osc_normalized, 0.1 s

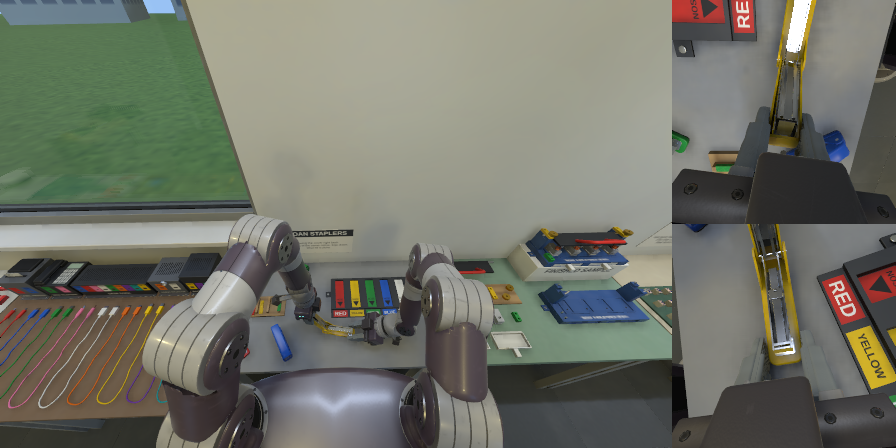R 331 -72 19, 13 72 -68, 99 -17 1, 33. L 356 77 110, -1 -7 -100, -99 16 0, 29. Base. Camera 24 -3 891, 71 -2 -70, -3 -100 0

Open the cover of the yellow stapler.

[-0.002, 0.002, 0.000, 0.000, 0.000, 0.000, 1.00, 0.012, 0.063, -0.085, 0.023, 0.002, 0.002, 0.46, 0.000, 0.000, 0.000]
